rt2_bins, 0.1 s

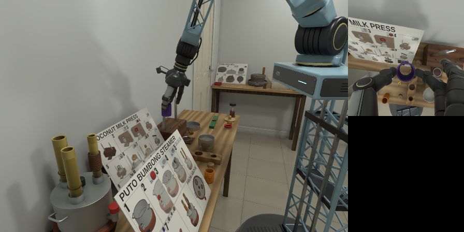R 660 -101 311, 34 -10 -93, -25 -97 1, 44, tips 0 -35 175, 30 94 176, 0 32 177, -30 95 176. Base. Camera 581 897 605, 4 -94 -34, -100 -4 -1

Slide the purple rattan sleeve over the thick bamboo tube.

0 137 144 133 128 128 128 207 128 128 128 128 128 128 128 128 128 128 128 128 128 128 128
